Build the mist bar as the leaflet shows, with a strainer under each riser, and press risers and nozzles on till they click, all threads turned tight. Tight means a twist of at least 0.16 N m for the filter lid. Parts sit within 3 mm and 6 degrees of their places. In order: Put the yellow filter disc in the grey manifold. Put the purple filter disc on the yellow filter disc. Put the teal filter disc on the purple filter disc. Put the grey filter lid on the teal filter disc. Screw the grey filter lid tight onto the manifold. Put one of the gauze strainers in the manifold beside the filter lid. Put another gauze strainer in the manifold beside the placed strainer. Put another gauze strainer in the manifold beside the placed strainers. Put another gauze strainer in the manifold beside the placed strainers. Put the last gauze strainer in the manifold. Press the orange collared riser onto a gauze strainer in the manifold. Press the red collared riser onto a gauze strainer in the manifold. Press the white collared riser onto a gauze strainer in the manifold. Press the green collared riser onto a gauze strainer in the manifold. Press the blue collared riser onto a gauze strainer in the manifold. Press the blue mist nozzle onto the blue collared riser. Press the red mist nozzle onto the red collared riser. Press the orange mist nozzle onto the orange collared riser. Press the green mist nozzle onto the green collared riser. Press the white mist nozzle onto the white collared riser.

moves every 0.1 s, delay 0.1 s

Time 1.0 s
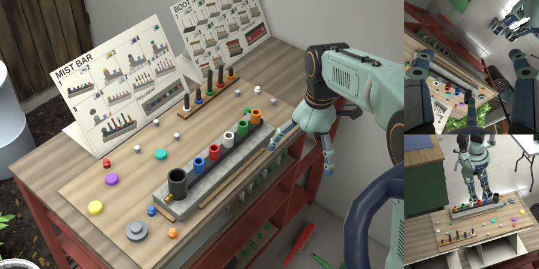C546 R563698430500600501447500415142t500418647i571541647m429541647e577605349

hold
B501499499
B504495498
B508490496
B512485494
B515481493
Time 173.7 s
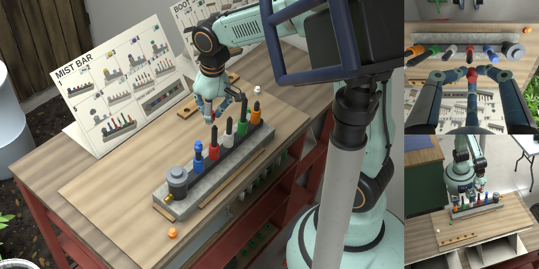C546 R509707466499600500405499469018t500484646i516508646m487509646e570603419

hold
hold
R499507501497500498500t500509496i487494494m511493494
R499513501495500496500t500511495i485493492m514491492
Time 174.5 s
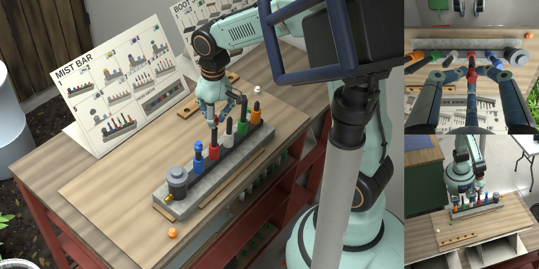C546 R509713466504600495405502469017t500484646i515508646m486508646e565605423

R499508500
R500509501
R500511501
R500513501
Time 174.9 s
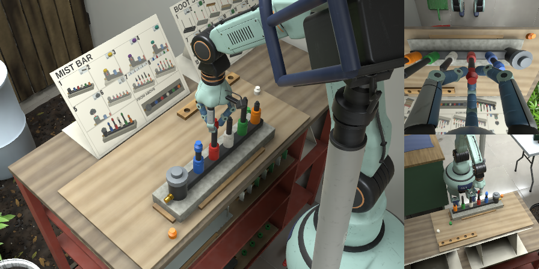C546 R509716466503600495405502469016t500484645i515508646m487508646e564605424

hold
R500507501
hold
hold
R500502501
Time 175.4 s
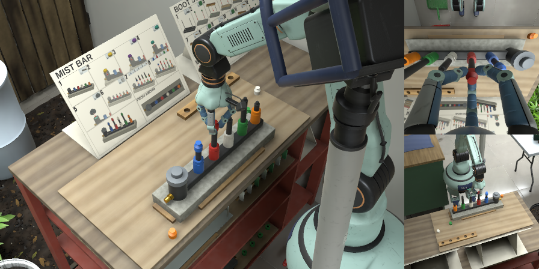C546 R509717466503600495405502469016t500484645i515507645m487508645e563605424

R500497501
hold
R500498501
hold
Ri485492491m515491491
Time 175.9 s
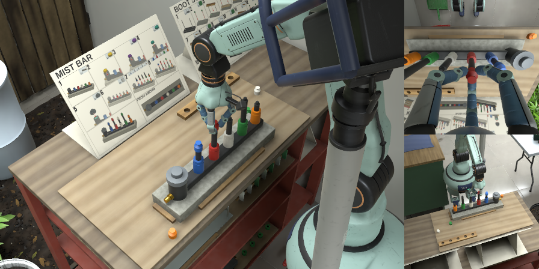C546 R509717466503600495405502469017t500484645i515508646m487508646e564605424

R500500500
hold
hold
hold
R500500500
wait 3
Ri486493493m514491492
Rt500505498i493496497m507496497
Rt500499500i501500500m500501500
Rt500498500i502501500m498501500
Rt500496500i503502500m496502500
Rt500496500i503502500
Rt500498500
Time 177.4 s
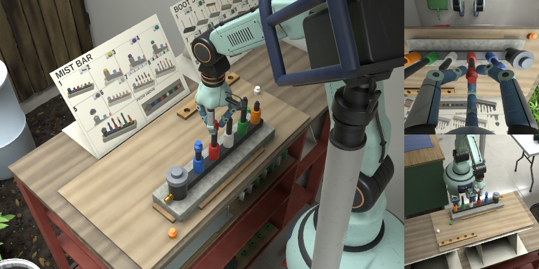C546 R509717466503600495405502469023t500480646i518509646m484510646e564605424

Rt500498500i502502500m497502500
Rm497501500
R500491500t500495501i503503501m495503501
R500476501
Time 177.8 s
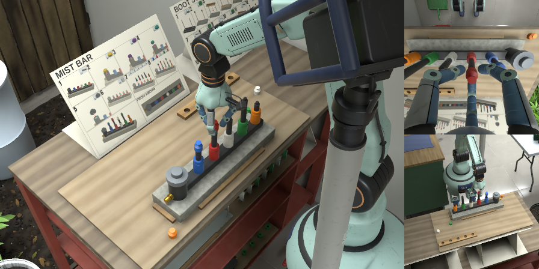C546 R509715466504600495405502469031t500477646i521511646m480512646e564605423

R495469490m497502501
R487471474m498501500
R480481461501500500500t500499500i501501500
R476492455501500501500m499500500
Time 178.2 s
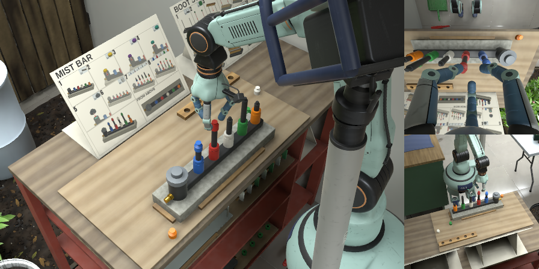C546 R504704456503600496405502469037t500474647i523513647m477514647e569603418

R476505454
R477517455500500501500
R478526458
R480532462500500501500
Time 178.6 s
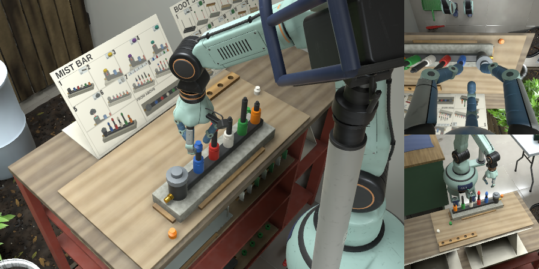C546 R495709437503600498405502469038t500473647i523514647m477514647e565604416

R482538465
R484541468500501501500
R485544470
R485546472501500502500
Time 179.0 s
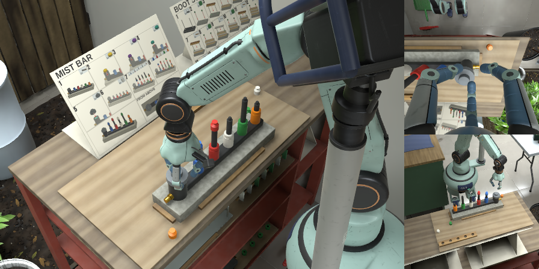C546 R487726423502600499405502469038t500473647i523514647m477514647e552608416

R486547474
R487547475
R490544479500500501500
R493537485
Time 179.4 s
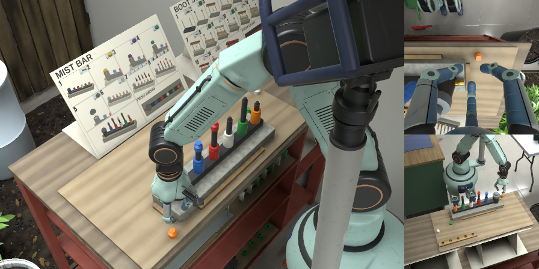C546 R482746412501600500405501469038t500473647i523514647m477514647e536615414

R496525492500500502500
R498511497
hold
R501500500500500500500
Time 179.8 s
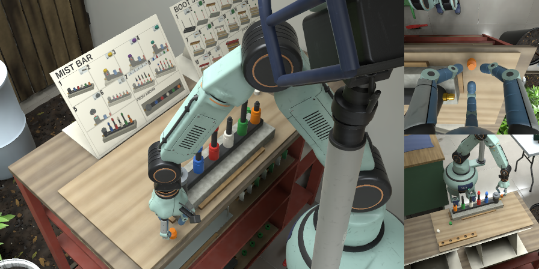C546 R481752410500600500405500469038t500473647i523514647m477514647e532619413

hold
R500508500
R501521499t500501500i499499500m501499500
R501526499t500502500i496498499m503498499
R501520500t500506498i492495497m507496497
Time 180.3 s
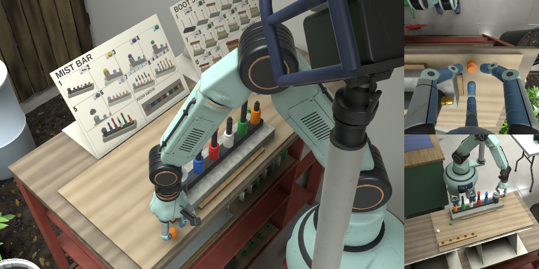C546 R481758410500600500405500469037t500473646i523513647m477513647e527622413

R501511500t500502499i497498499m503498499
R501504500t500505499i494497498m506497498
Rt500498502i503502502m497502502
Ri502501502m498501502
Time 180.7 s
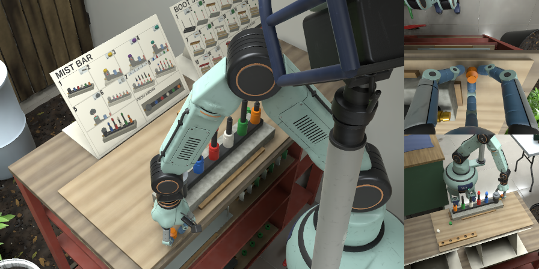C546 R481762410500600500405500469025t500478645i517510645m483510645e525624413

Rt500503501i499499502m501499502
Rt500505500
Rt500506500i495497500m505497500
Rt500501499i498499499m502499499
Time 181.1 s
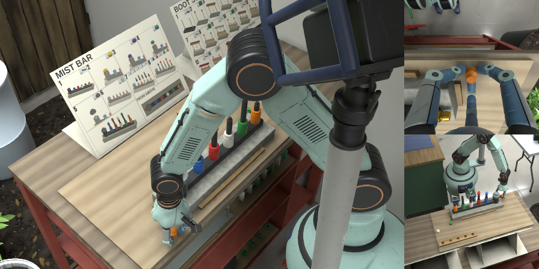C546 R481762410500600500405500469023t500480647i517510647m483510647e525624413

Rt500504498i494496497m506497497
Rt500508497i490494495m509495496
Rt500507498i492495496m508496497
Rm507496497
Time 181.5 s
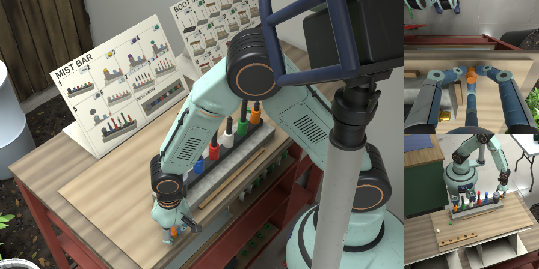C546 R481762410500600500405500469018t500483646i514508646m485508646e525624413

Ri492496496
Rm508496496
Rt500506497
hold
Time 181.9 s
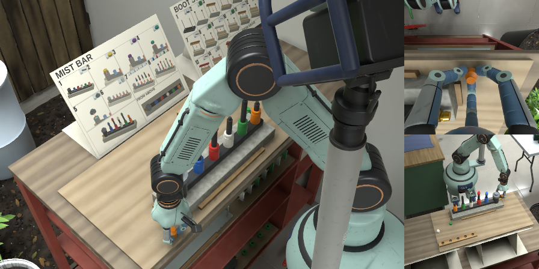C546 R481762410500600500405500469018t500483646i514508646m485508646e525624413

Rm508495496
R500491501i491495496
R500477501t500506497
R504463505t500507497m509495496
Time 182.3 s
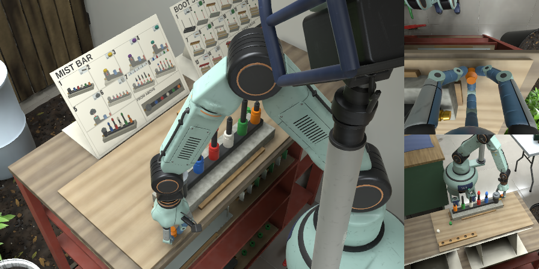C546 R481759410500600500405500469018t500483646i514508646m485508646e528621413

R508453510
R512450517t500508497i490495495m510495495
R515451523
R518455528m510494495
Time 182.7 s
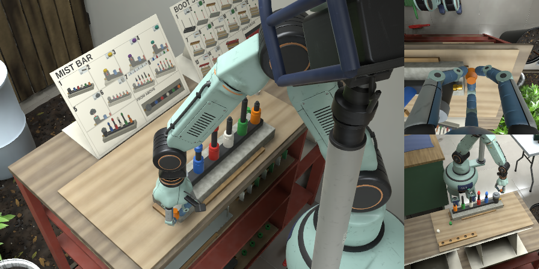C546 R485739415499600500405499469017t500483646i514508646m485508646e546610415

R520458532i490494495
R522462534
R524465537
R526468539
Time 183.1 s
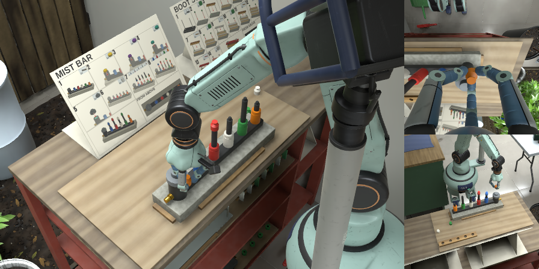C546 R494722429499600500405499469017t500483646i514508646m485508646e563604416

R527469540
R527472541500500499500
R527476542
R528479544
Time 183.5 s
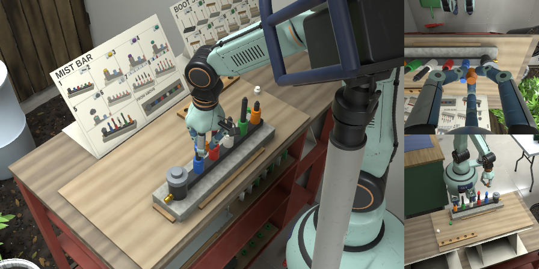C546 R506709446499600499405499469017t500483646i514508646m485508646e574602414

R530482545
R530486547
R531491548
R530496548
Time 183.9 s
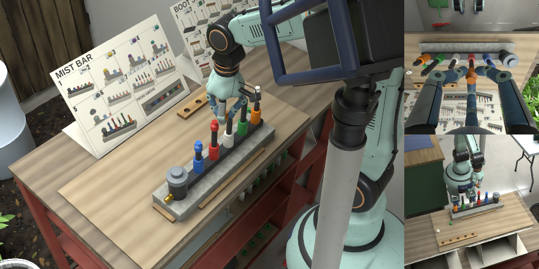C546 R518702466499600499405499469017t500483646i514508646m485508646e577601414

R531500548
R531505548
R531510548
R530518546
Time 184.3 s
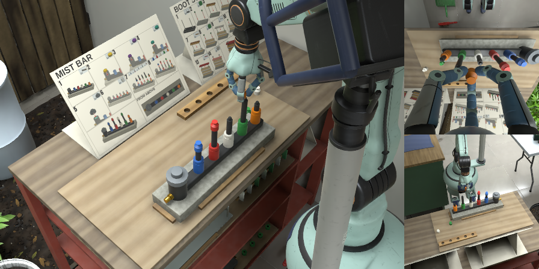C546 R531702486499600499405499469017t500483646i514508646m485508646e573603421

R527526542
R521532532
R513534520
R506526509
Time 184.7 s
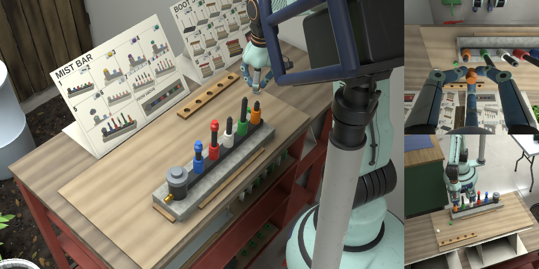C546 R542713501500600499405500469017t500483646i514508646m485508646e569607433

R502512503
hold
hold
R500508500500500497500t500509496i488494494m512494494
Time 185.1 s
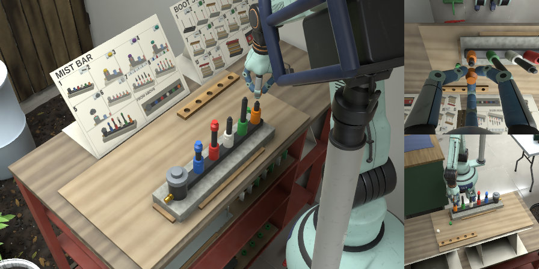C546 R542718503500600500405500469017t500483646i514508646m485508646e569607435

R500516500500500495500t500511494i485492492m515492492
R500516500t500512494
R500512500m516492491
R500509500t500511495i485492491m516491491
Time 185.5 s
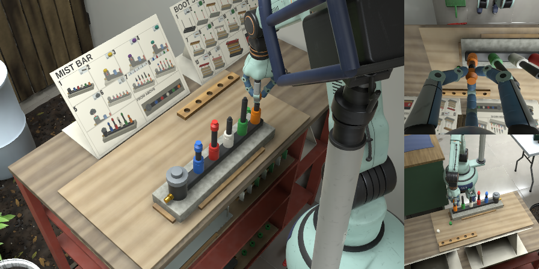C546 R543724503505600500405504469017t500484646i513508646m485509646e567609438

R500508500
R500509500
R500510500
R500512501
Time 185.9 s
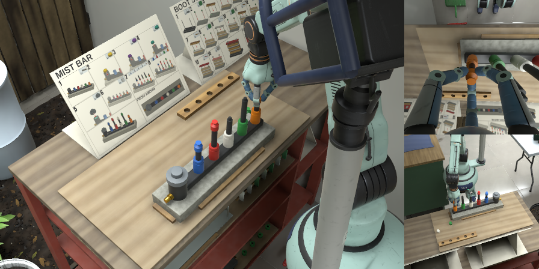C546 R543727502504600500405504469016t500484646i513508645m486509646e566610440

R500513501
R500511501
hold
hold
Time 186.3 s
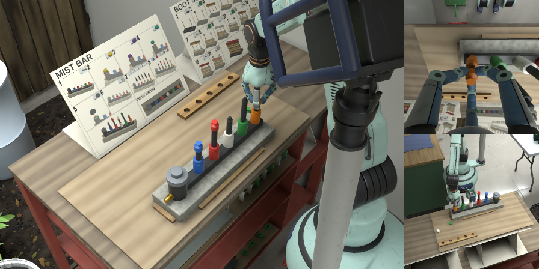C546 R543729502504600501405504469016t500484646i514507645m486508645e566610441

R500502500
R500497500
R500498501
R500498501
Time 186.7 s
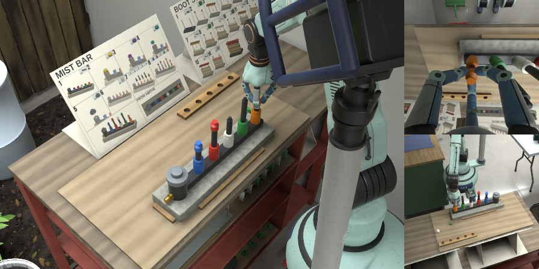C546 R543728502505600500405504469016t500484646i514507645m486509645e566610440

hold
Ri484491492m515491492
R500500500
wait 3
Rt500510496i487493493m513492493
Rt500504498i494497497m506497497
Rt500499500i501500500m499500500
Rt500497500i502501500m498501500
Rt500496500i504502500m496502500
Rt500494500i506504500m494503500
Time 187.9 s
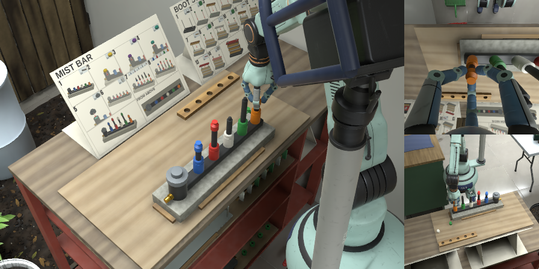C546 R543728502504600500405504469022t500481646i516508646m484510646e566610440

hold
hold
hold
hold
R500499500
